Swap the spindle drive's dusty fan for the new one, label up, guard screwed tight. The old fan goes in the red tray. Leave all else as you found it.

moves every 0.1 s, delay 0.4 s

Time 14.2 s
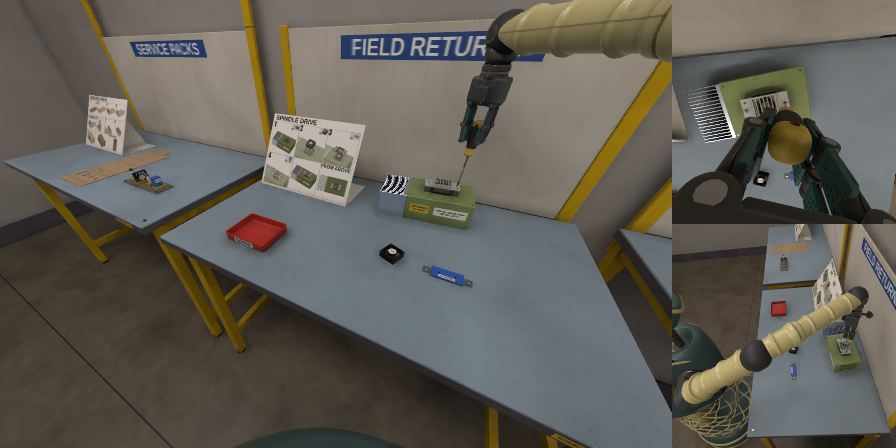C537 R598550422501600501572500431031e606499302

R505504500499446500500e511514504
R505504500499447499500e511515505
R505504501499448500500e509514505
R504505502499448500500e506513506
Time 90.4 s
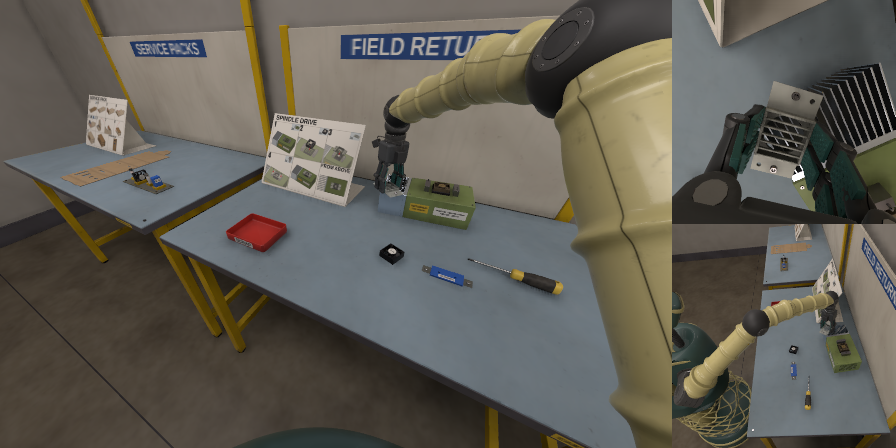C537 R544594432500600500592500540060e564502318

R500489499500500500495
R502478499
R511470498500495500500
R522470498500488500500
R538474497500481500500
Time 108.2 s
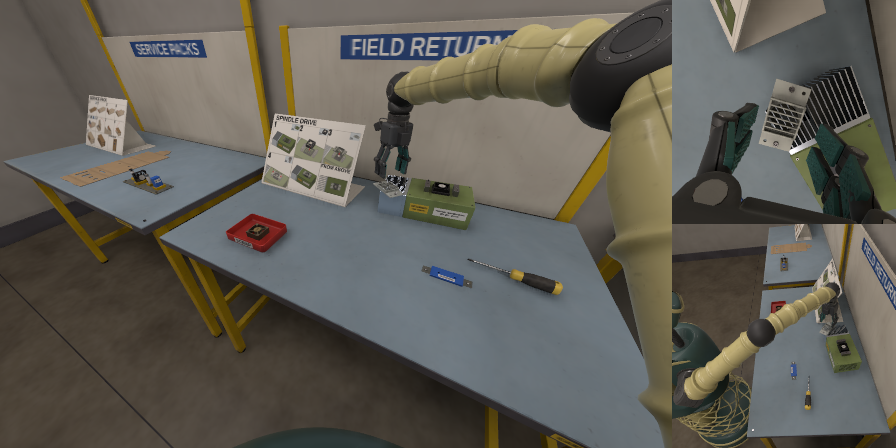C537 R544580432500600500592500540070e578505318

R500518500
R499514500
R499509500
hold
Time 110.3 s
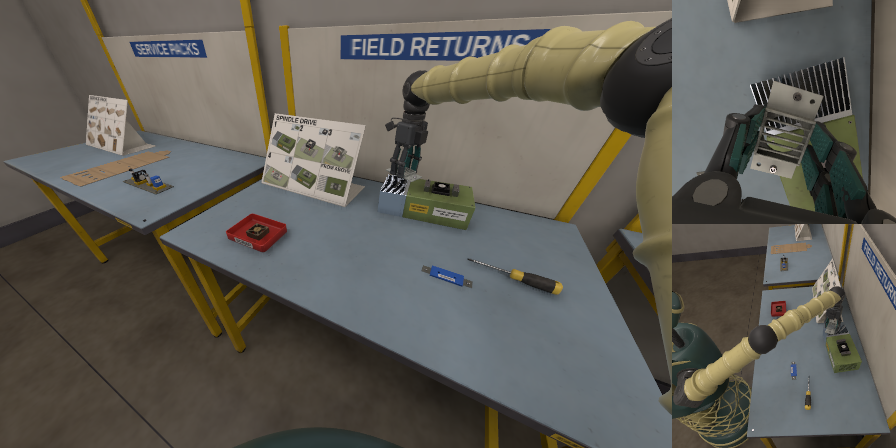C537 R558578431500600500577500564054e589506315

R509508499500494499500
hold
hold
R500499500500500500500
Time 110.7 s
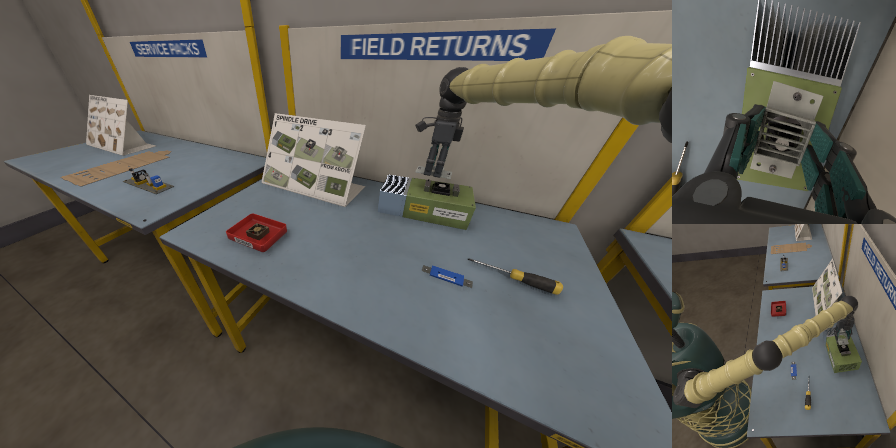C537 R581578430499600500542500591054e604511312

hold
hold
R507504497500499500500
R514509495
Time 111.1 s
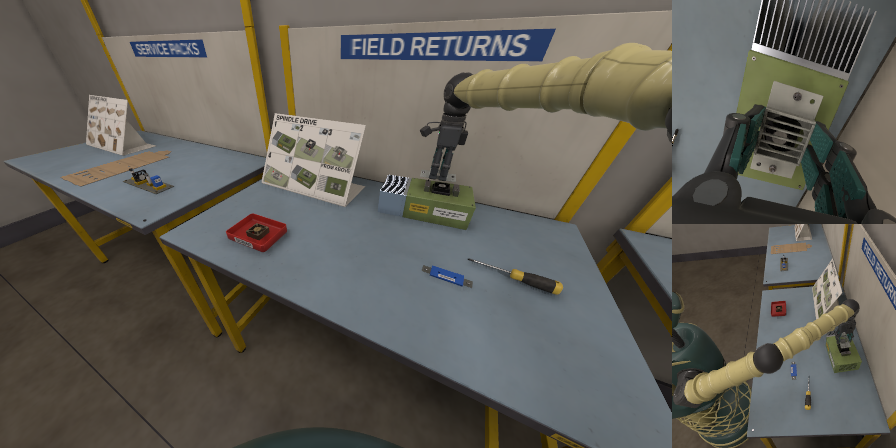C537 R583580430500600500537500593054e605512312

R513511496
R508511497
R503509498
R501507499e505504501
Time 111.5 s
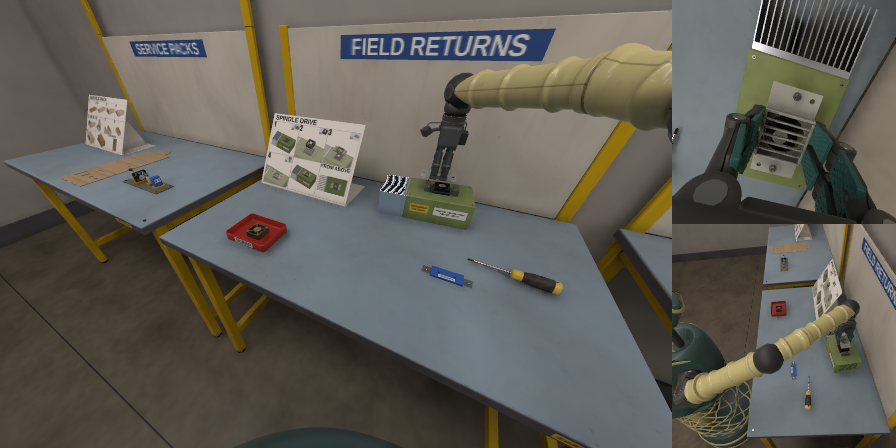C537 R585581429500600500536500593054e607512311

R500506500
R499506500
hold
R500501500
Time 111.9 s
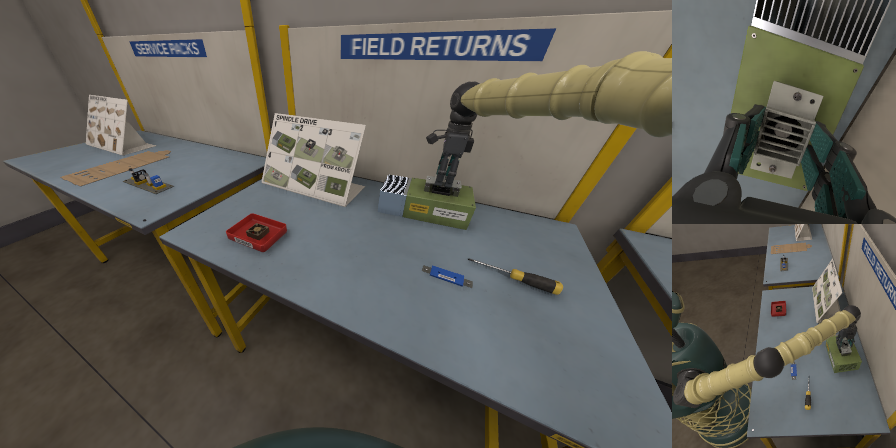C537 R589586428500600500536500593054e610513310

R500500500
hold
R500500500500499500516
hold
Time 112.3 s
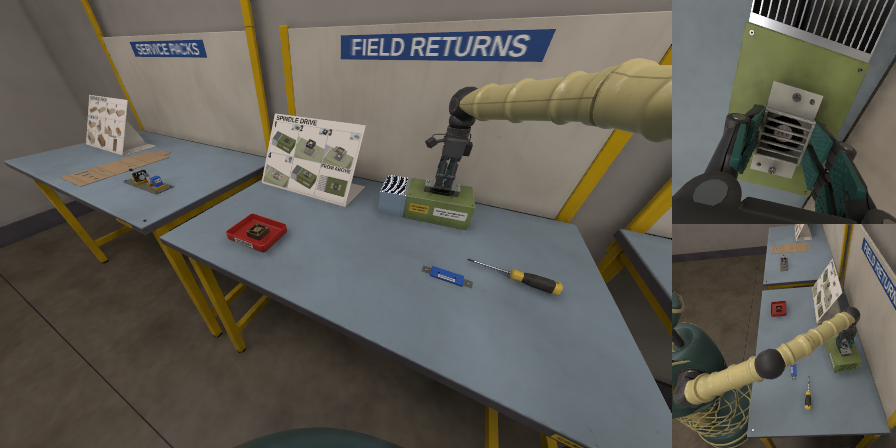C537 R588588428500600500536500593054e610514311

hold
hold
R499498500500500500492
R500489499500501500500
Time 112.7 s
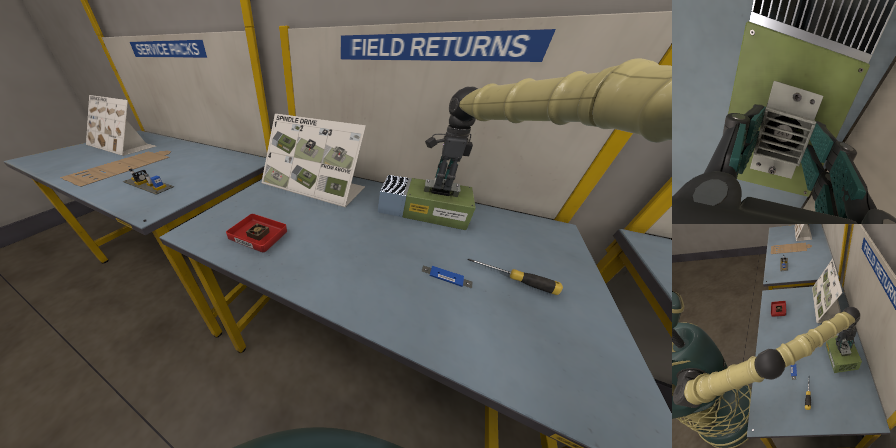C537 R589588428500600500535500594060e611514311

R501480497500503500500
R504478487500514499500
R509482476499527498500
R513488467498537497500e504473475
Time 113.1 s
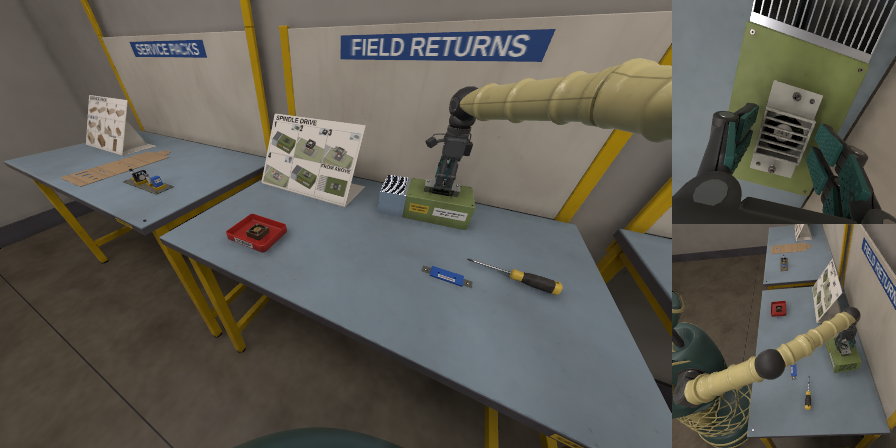C537 R588588428500600500535500594063e611514311

R515495463496543497500e504475474
R516501462495545497500e501476477
R516503461494545497500e499478479
R515504460492544498500
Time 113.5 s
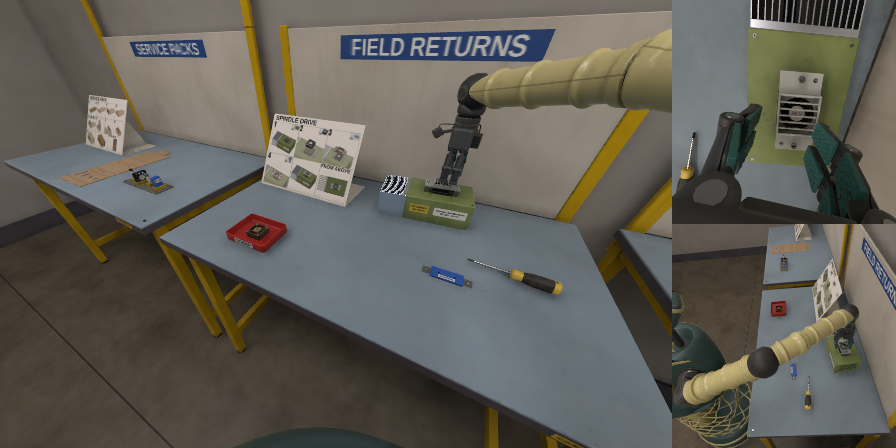C537 R592579421502600499560500580062e611507305

R515506461491544500500
R515507461490544501500
R514508461489544502500
R514508462489544504500e513493482
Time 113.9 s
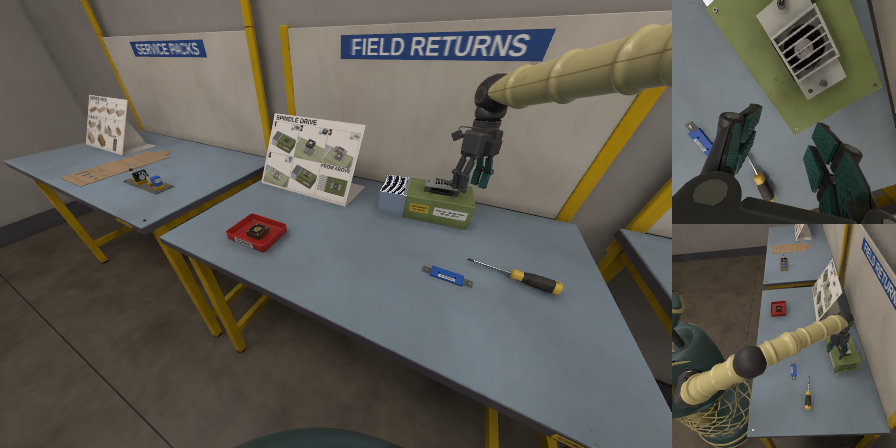C537 R598580404503600491597500524062e612496294

R515509462489544506500e519496478
R515510462490543509500e523496473
R514509463491543511500e526497467
R513509463492543513500e530497460
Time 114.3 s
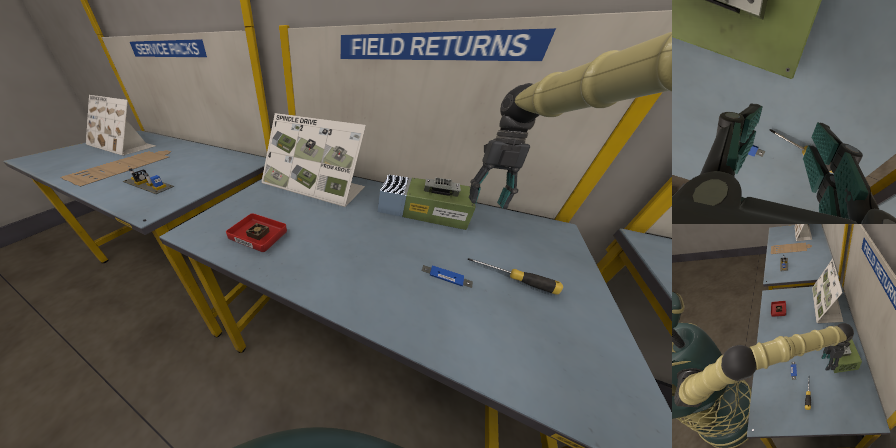C537 R605583387490597479591500459062e612489286

R514510464494543514500e533499453
R515510465496542516500
R515510465499542517500
R514510465502542517500
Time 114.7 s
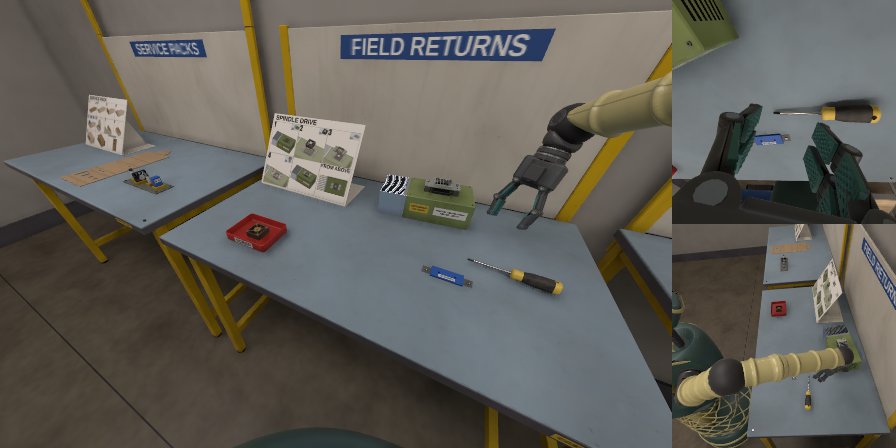C537 R611587370463591481546501411062e622487274

R514509466504540517500
R512508472505533514500
R509507480505524510500
R504504490503513505500
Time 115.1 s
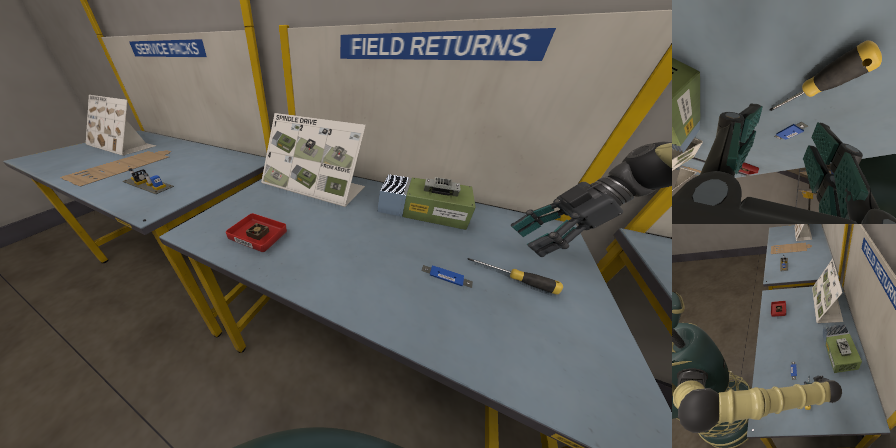C537 R617592355439578511483501401062e636486250

hold
hold
hold
R501510500500499500500
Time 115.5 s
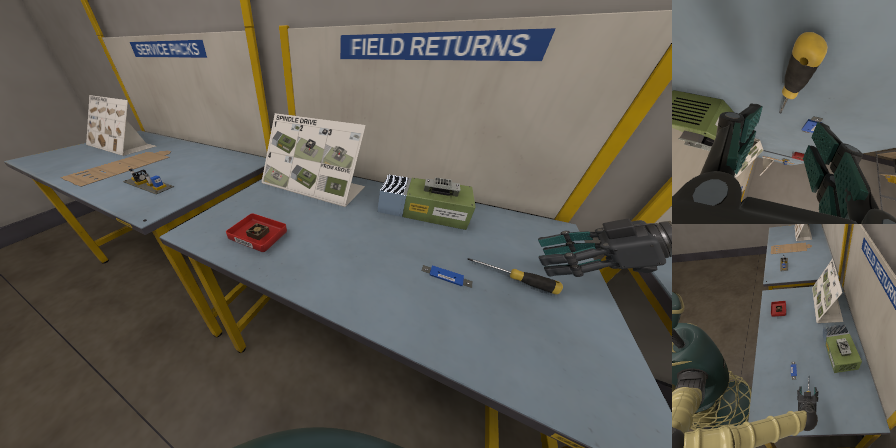C537 R622595344437564544442500418062e648492221

R503521501500498500500e512513508
R503525502500498500500e513515509
R502523501e511513508
R500519500500499499500e508511507
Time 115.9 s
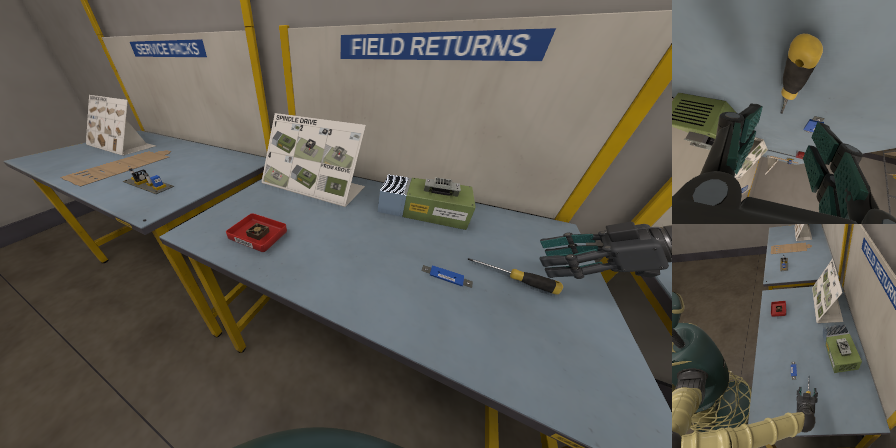C537 R622596344438564545441500419062e649492218

R499516500
R500515500
R500514500
R500508500
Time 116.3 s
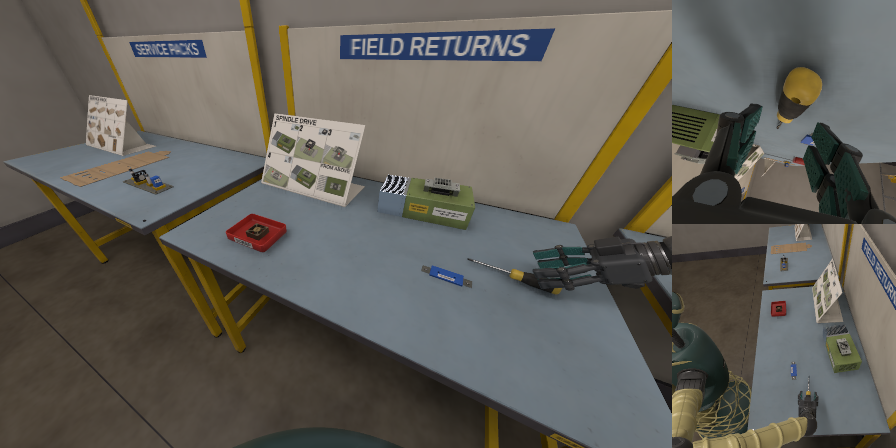C537 R623606345437564543443500418062e654498222

hold
hold
R499500500500500500460
R499500500500500500460
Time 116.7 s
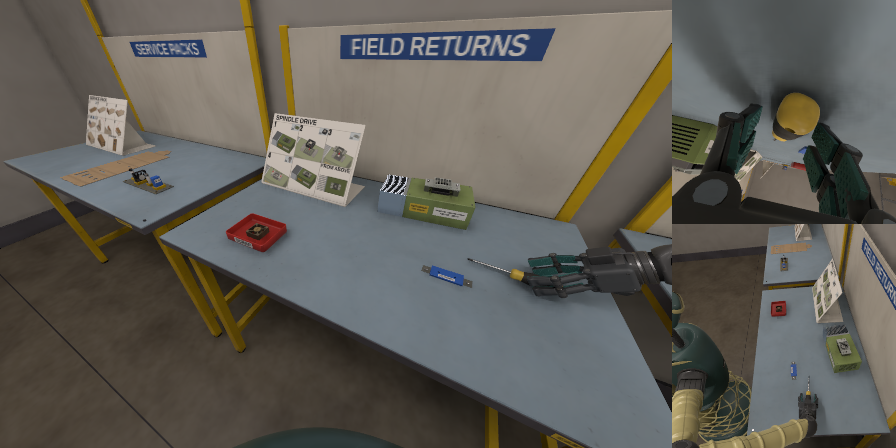C537 R623612345437564543444500417062e657502224

R499500500500500500460
R499500501500501500468
hold
hold
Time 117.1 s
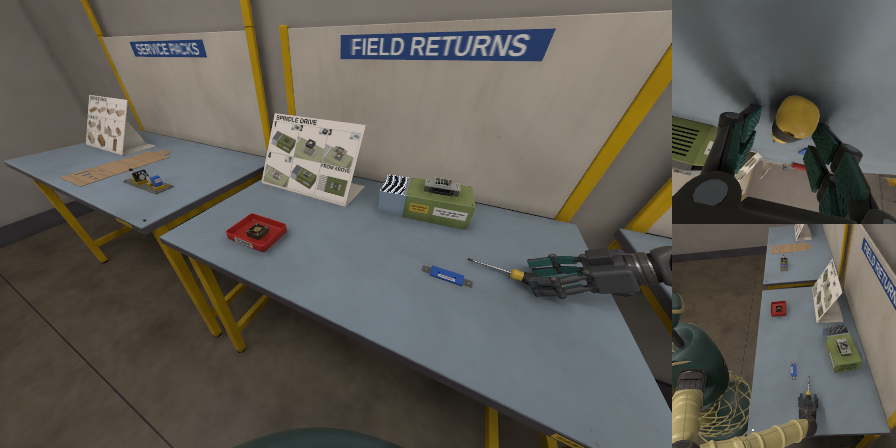C537 R623613345437564543444500417058e657502225

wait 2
R499489501500498499500
R499477502498495497500e487484502
R498466505495485490500e481478513
R499462509492474482500e473474529
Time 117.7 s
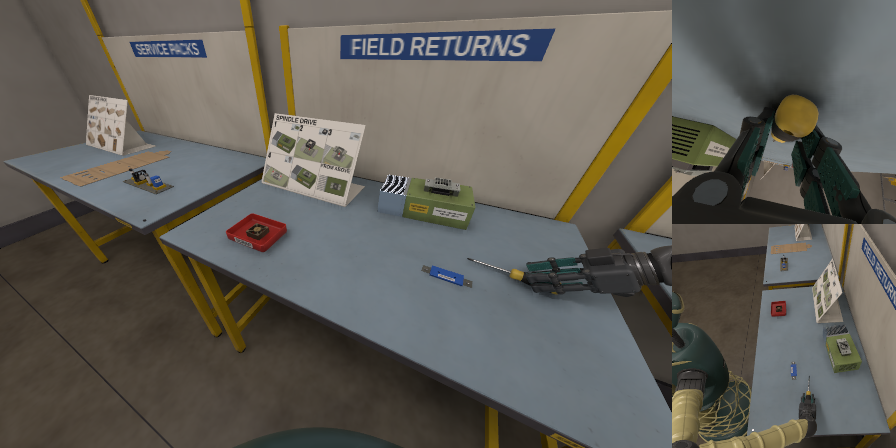C537 R623612345437564543443500418032e657502224

R500465513491468477500e461467545
R499470514493465475500e454466550
R499472515497463474500e454470543
R500475515501463474500
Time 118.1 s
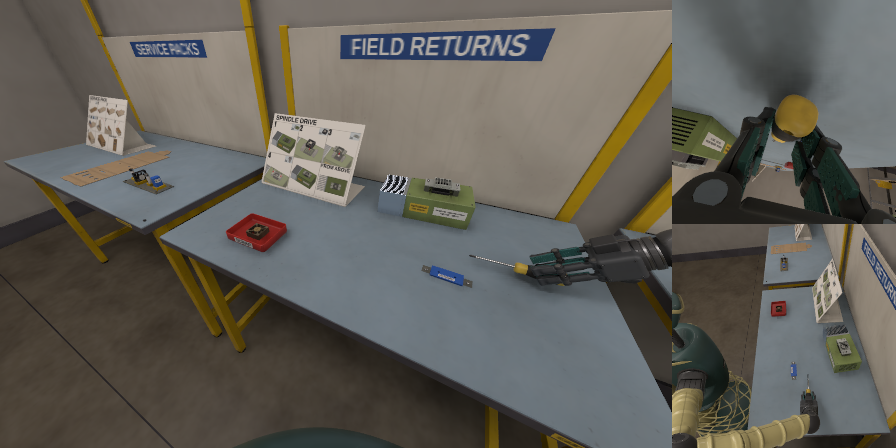C537 R623604346437570535452501412032e652497226

R500477516505463475500
R500478516508462476500
R500479517511461478500e478484498
R500480517514461480500e490489488
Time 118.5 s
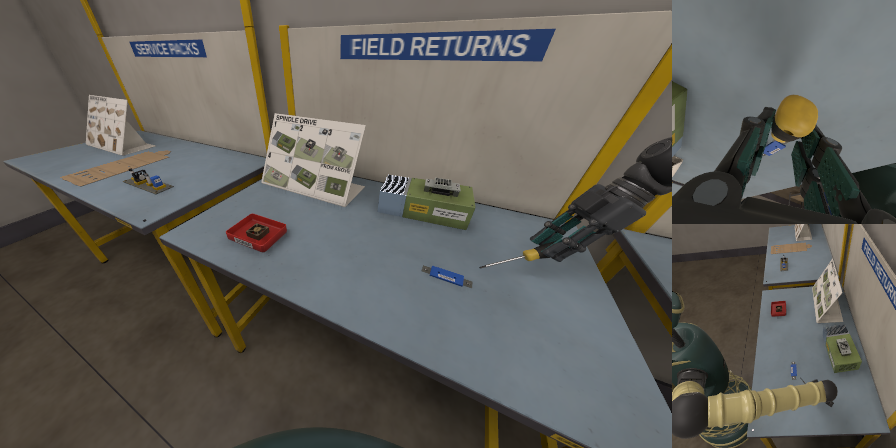C537 R624591351459591500502501400032e635483245

R501482517516461483500e501494479
R500483518518460486500e513501473
R499485518519460490500e528511469
R499487518519460493500e542523467
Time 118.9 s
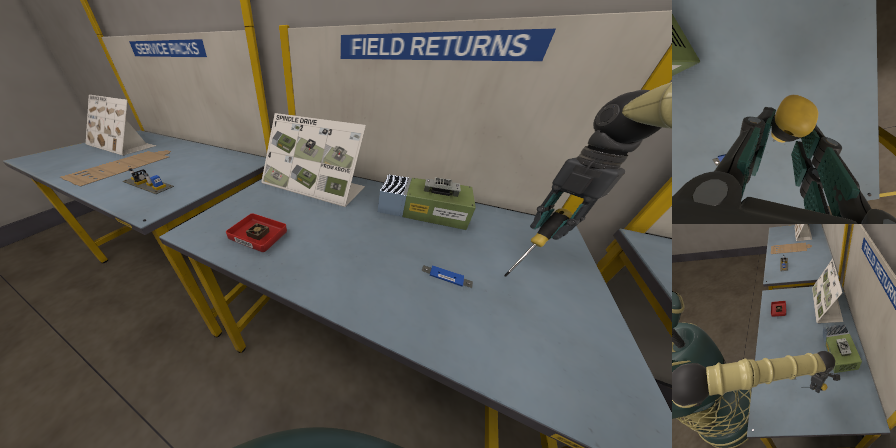C537 R624581358495600498556501417032e621475250

R499491517519461497500e554536470
R499495517518462500500e561548474
R499502516516464502500e564560482
R499510514515466503500e562570490
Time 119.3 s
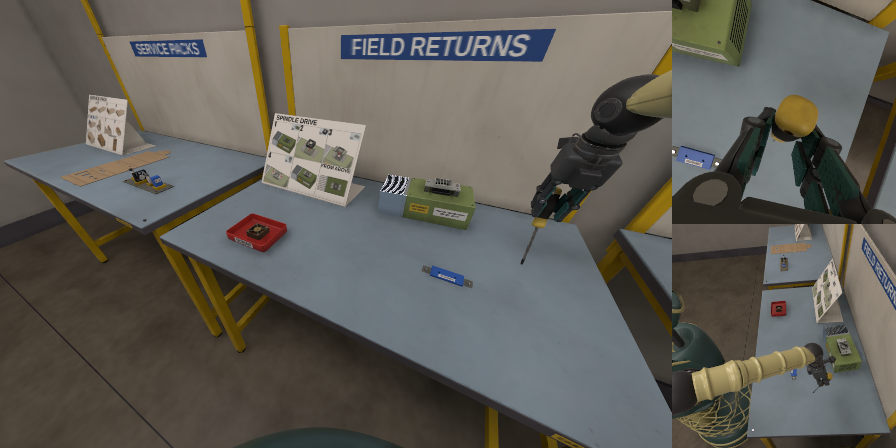C537 R624574366510596525593500463032e626475240

R499516511511474503500e546560496
R500519505507486503500
R498518502503494501500
R498516500
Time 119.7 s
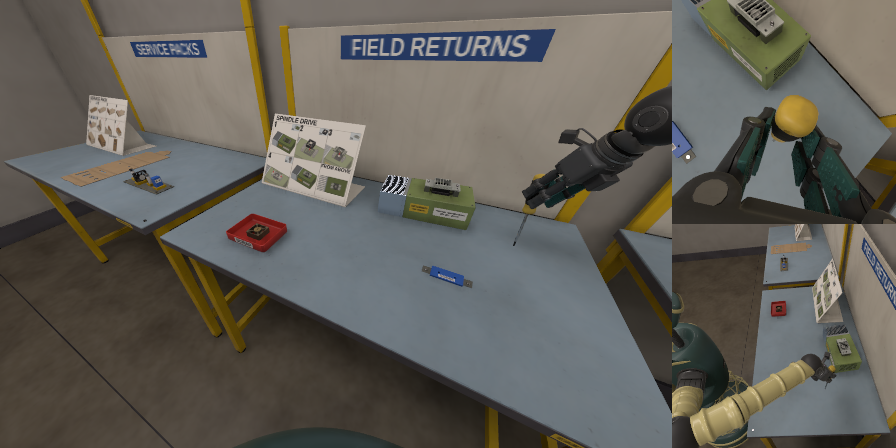C537 R623572373490586549598500519032e650494230

R499511500500500500500
hold
hold
hold
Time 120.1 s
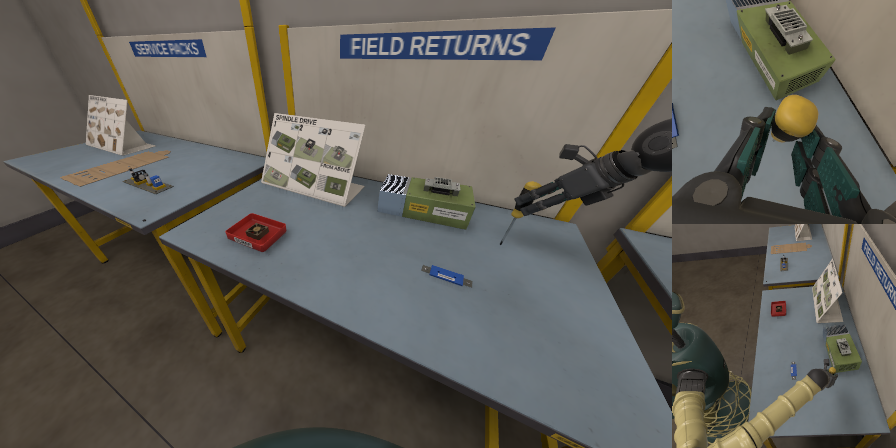C537 R623580376474580554590500543032e663512230

R500506501498500499500
R500505501492500497500
R500504501486500494500
R498504501483500492500
